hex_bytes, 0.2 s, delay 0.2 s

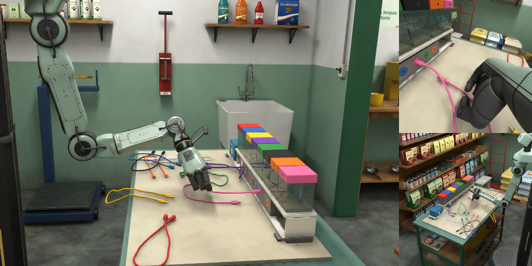R 45 541 1344, 41 91 5, 12 0 -99, 4, tips 23 40 128, 24 74 130, 8 52 89, -14 48 80. Base. Camera 595, 0 24 97, 100 -2 0

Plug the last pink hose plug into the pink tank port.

7BC85A8A9800800800F6C800800800800800800800800800800800800800800800
